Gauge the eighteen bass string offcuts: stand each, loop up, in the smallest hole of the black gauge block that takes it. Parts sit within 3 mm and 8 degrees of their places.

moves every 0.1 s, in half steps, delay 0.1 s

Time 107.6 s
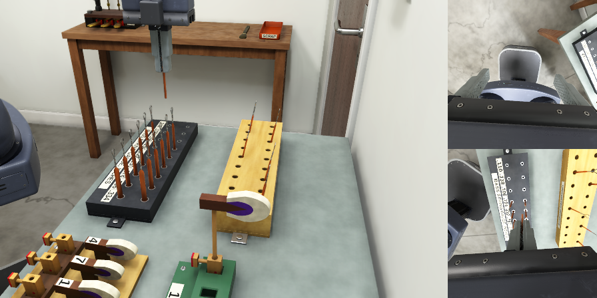C530 R471558421500600500598500481002e412474379 L421534488500600500562500422110e344472499

R476586535
R489578515
R494566506e540514507
R498544500
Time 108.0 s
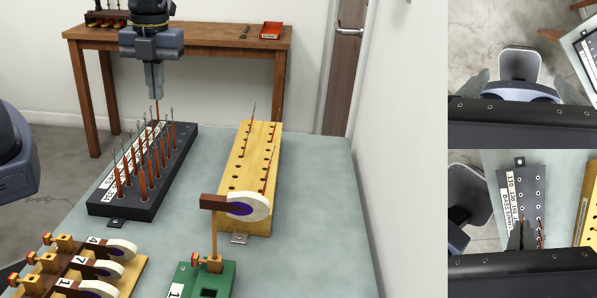C530 R467575428500600500598500482002e421476381 L422534488500600500562500422110e344472499

R498526498
R498510500
hold
R498498500
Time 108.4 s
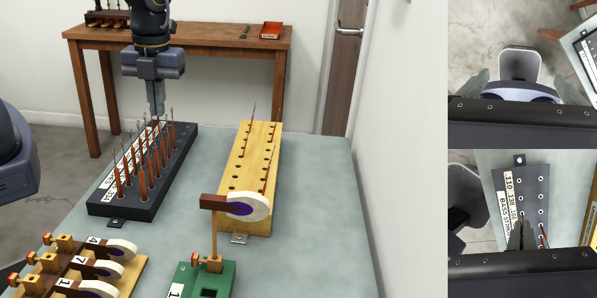C530 R467581428500600500598500482002e423477382 L421534488500600500562500422110e344472499

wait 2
R498500500
R498504502
R498506502
R498508500
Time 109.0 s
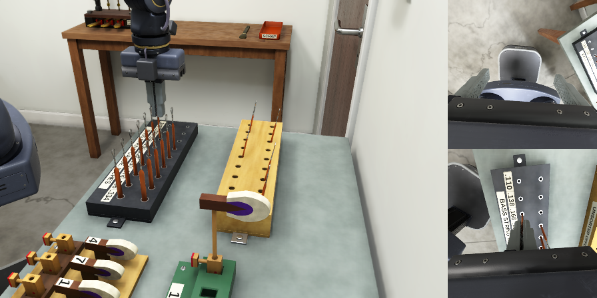C530 R467582428500600500598500482002e424477382 L422534488500600500562500422110e344472499

R496512500
R496516500
R498518500
R498516500
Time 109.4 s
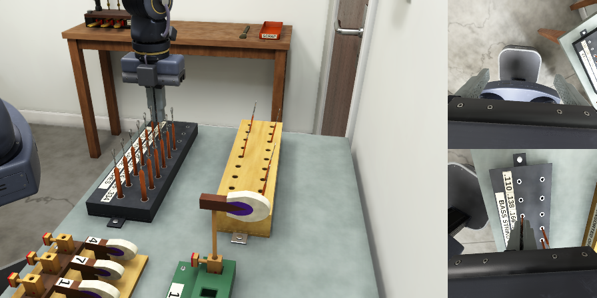C530 R467585428500600500598500482002e426478382 L422534488500600500562500422110e344472499

R498512500
R498510500
hold
hold
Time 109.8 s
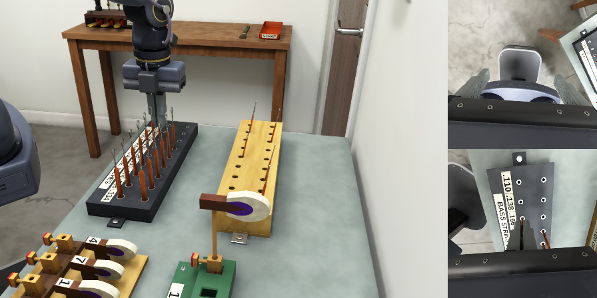C530 R467588428500600500598500482002e427479383 L421534488500600500562500422110e344472499

hold
R498500500500500500522
hold
hold
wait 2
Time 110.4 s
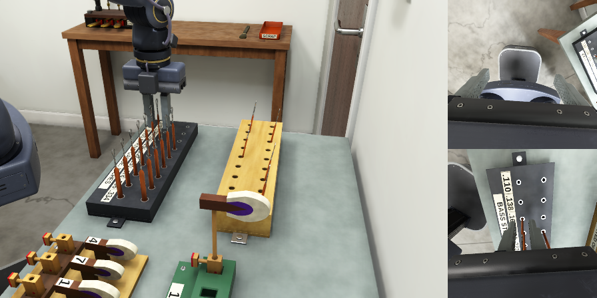C530 R467588428500600500598500482024e428479383 L422534488500600500562500422110e344472499

hold
hold
hold
R498484500
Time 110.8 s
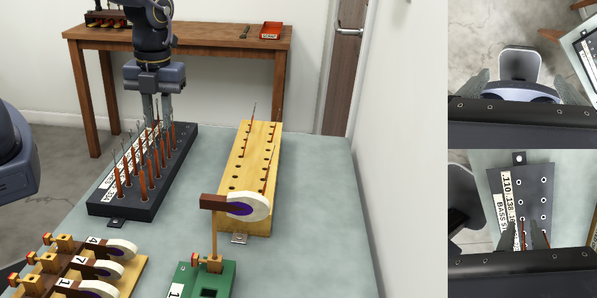C530 R467588428500600500598500482024e428479383 L422534488500600500562500422110e344472499

R498468500
R498444500
R498424498
R507412488
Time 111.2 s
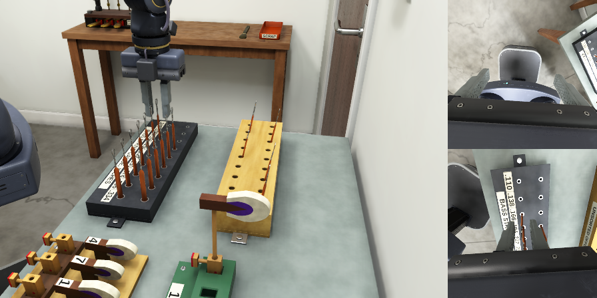C530 R467577428500600500598500481024e421476381 L422534488500600500562500422110e344472499

R517414477
R533428456
R550440437
R561454424
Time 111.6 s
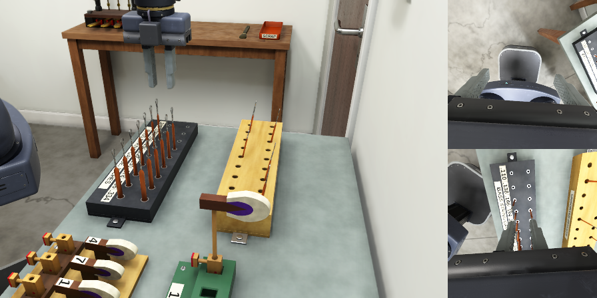C530 R475561419500600501598500482024e413474379 L421534488500600500562500422110e344472499

R563468420
R565480418
R565486416
R565494416
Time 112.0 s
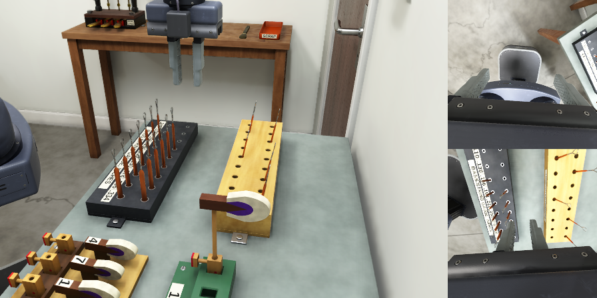C530 R489556402500600501598500482024e417475379 L422534488500600500562500422110e344472499

R568500414
R568508414e551524489
R565514418
R565524418
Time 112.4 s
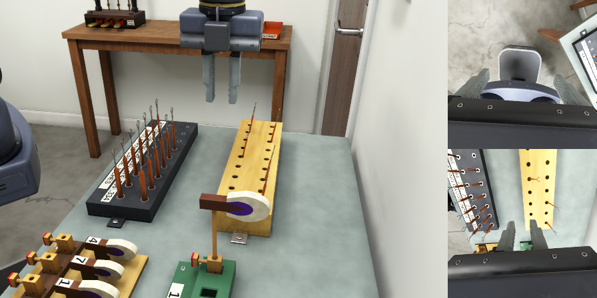C530 R503558383499600501598501482024e428480377 L422534488500600500562500422110e344472499

R563534424
R552548433
R539560448
R520570471
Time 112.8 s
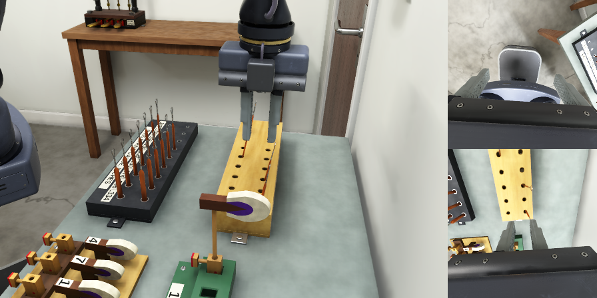C530 R515568369499600501598501482024e440489374 L422534488500600500562500422110e344472499

R507578490
R500574500
R498564502
R496546502e513516491
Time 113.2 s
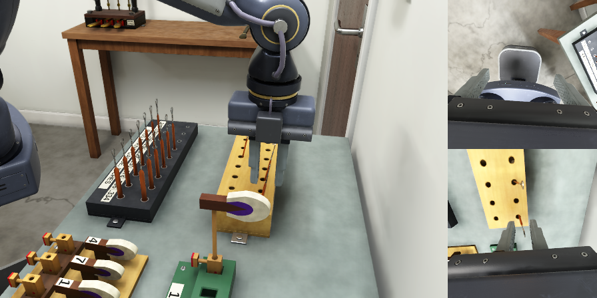C530 R516584368500600500598501482024e445494373 L422534488500600500562500422110e344472499

R496526500
R496510500
R498502502
hold
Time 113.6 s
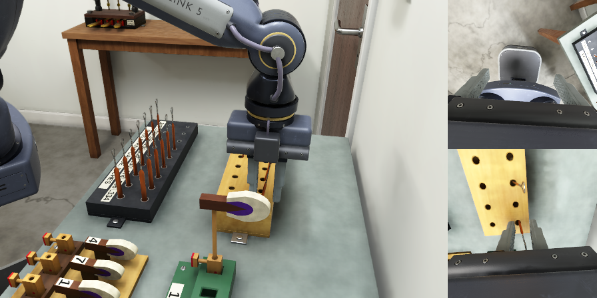C530 R516588368500600500598500481024e445495372 L422534488500600500562500422110e344472499

hold
R490496501500500500492
R484496503500500500476
R486496503
hold
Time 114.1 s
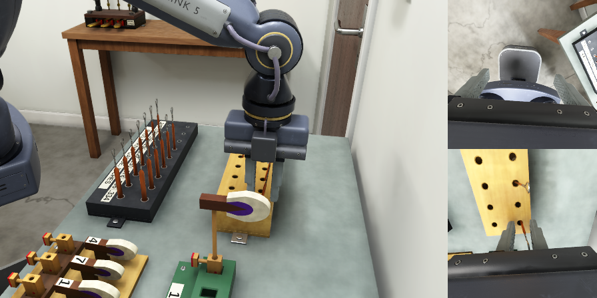C530 R514588368500600500598500481014e444494372 L422534488500600500562500422110e344472499

R498498500
hold
hold
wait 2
R496486500
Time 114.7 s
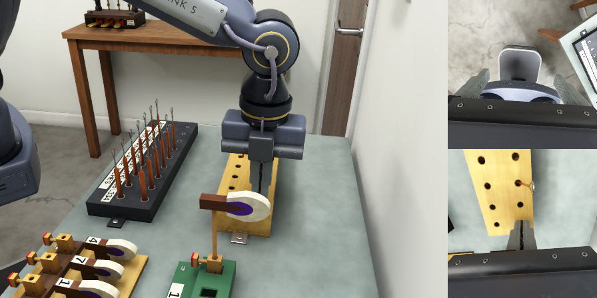C530 R514587368500600500598500481002e444494372 L422534488500600500562500422110e344472499

R496468500
R498440500
R498420502
R491408509
